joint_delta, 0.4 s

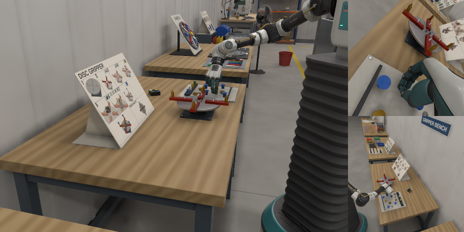R joints -9 62 91 90 -55 -52, 377 -471 858, 0 0 -100, 74 67 0, 1, tips 16 42 121, 23 58 124, 6 57 123, -11 43 56, -22 42 51. Torso joints 412. Base. Camera 1262 847 1327, -41 -84 -36, -90 43 1

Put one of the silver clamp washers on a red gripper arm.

R476548528534524521499t500504499i500497499m500500500r500500500l500500500 B500500500
